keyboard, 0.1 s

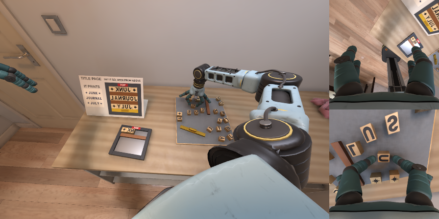R 189 562 529, 0 100 -1, -96 0 30, 32, tips 19 -24 131, 19 24 131, -19 94 114, -19 -94 114. L -438 220 235, 0 100 0, 81 0 59, 112, tips 19 66 131, 19 -66 131, -19 -66 131, -19 66 131. Base. Head -36 50. Camera 602, 0 77 64, 100 0 0

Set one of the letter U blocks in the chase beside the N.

R> x1
